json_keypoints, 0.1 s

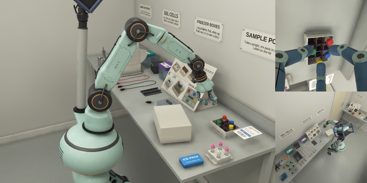R 547 -130 153, 39 -9 -92, 82 -42 39, 32, tips 0 -24 146, 21 12 147, -21 12 146. Base. Camera -263 -1127 813, 33 84 -43, 93 -38 -4
{"arm": {"points": [501.1, -119.5, 263.2, 526.0, -119.4, 143.0, 568.7, -141.1, 163.0], "thumb": [0.0, -24.1, 146.4], "index": [20.9, 11.9, 146.9], "middle": [-20.6, 11.7, 146.2]}, "base": [0.0, 0.0, 0.000]}

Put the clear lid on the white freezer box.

{"arm": {"points": [481.5, -72.8, 263.6, 504.4, -70.5, 143.0, 549.5, -87.9, 162.5], "thumb": [0.0, -24.6, 146.5], "index": [21.0, 11.9, 146.8], "middle": [-19.9, 11.1, 146.0]}, "base": [0.0, 0.1, 0.000]}
